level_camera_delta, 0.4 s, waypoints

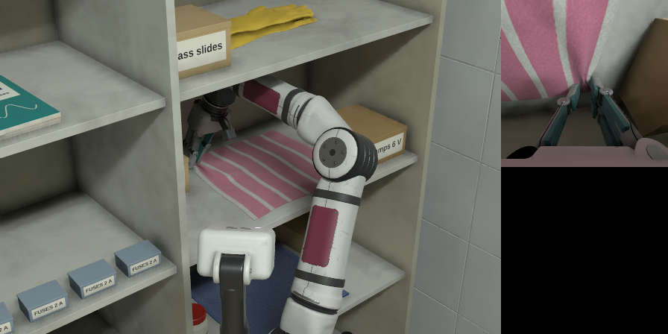R -140 811 1556, -35 92 17, -73 -15 -67, 20. Camera 1953, 0 48 88, 100 1 0

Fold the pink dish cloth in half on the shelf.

R506503505493500507492
